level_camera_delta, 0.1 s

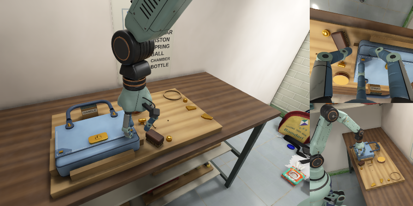R -45 347 374, 0 100 0, -99 0 -13, 43, tips 0 -33 147, 24 14 147, -24 14 147. Base. Camera 462, 2 56 83, 100 -4 0

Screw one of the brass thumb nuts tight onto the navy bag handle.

R517500506500497500488t500506498i490494496m510494496
